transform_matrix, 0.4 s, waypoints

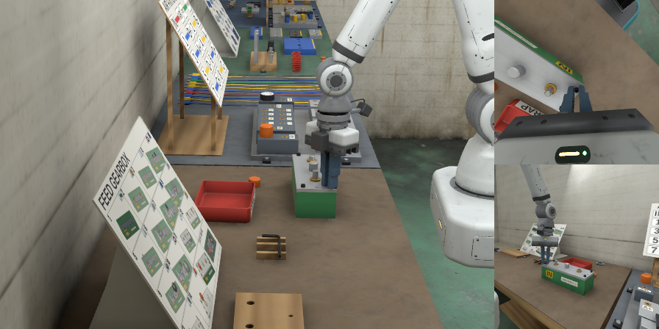R 395 34 81, 0 0 -100, -72 70 0, 9. Base. Camera 408 1660 672, 9 -94 -33, -99 -10 1
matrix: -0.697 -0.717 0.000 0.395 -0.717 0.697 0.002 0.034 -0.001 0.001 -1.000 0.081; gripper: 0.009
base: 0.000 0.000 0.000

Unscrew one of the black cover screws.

matrix: 0.196 -0.981 -0.002 0.396 -0.981 -0.196 0.002 0.034 -0.003 0.001 -1.000 0.080; gripper: 0.000
